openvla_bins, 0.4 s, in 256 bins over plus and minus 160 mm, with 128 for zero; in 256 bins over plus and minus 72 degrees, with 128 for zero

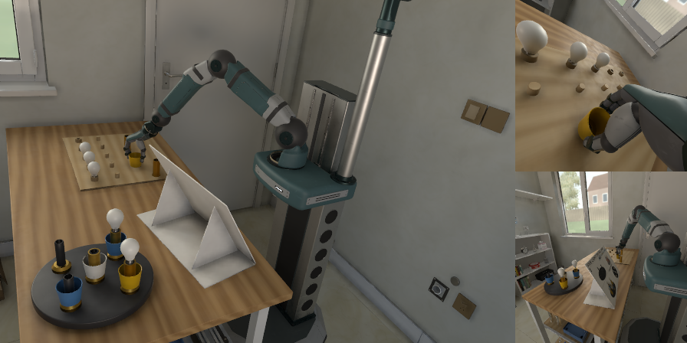R -521 -60 1641, -14 89 44, -91 -29 29, 48, tips 15 13 124, 21 76 126, 4 75 125. Base. Camera 796, 14 -88 -44

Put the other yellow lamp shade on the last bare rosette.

130 118 108 128 126 127 85 128 131 128 127 125 128 128 126 128 128 128 128
